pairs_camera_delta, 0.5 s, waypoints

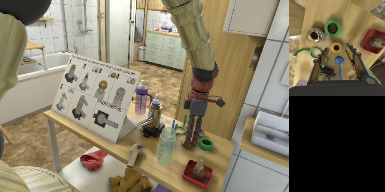R 182 161 744, -8 90 43, -12 42 -90, 63. Camera 503, 8 -90 -43

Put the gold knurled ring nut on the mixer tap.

position x=+0 y=+23 z=+13
